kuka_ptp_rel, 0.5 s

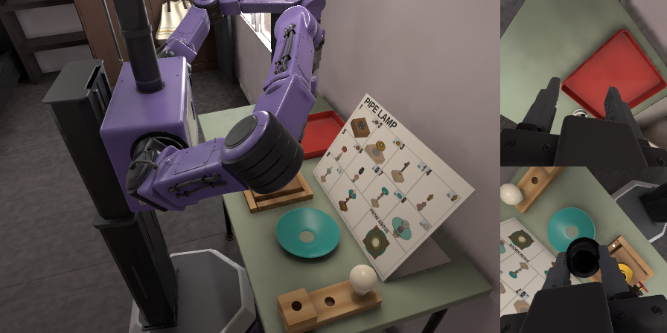R joints 132 38 82 112 6 -144 -115, 353 -144 1087, -11 -26 -96, -91 41 -1, 38. L joints 135 58 49 87 77 110 -152, 529 390 992, 0 0 -100, 69 -73 0, 59. Torso joints 665. Base. Camera 210 -781 1545, 6 76 -65, 99 -12 -5

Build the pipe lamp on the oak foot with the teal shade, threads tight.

R: PTP_REL {A1 -8.25, A2 -22.11, A3 12.16, A4 -10.34, A5 -8.12, A6 -2.27, A7 -21.35}
R: GRIP(28.0)
L: PTP_REL {A1 0.10, A2 -0.08, A3 0.02, A4 0.05, A5 -0.02, A6 0.12, A7 0.05}
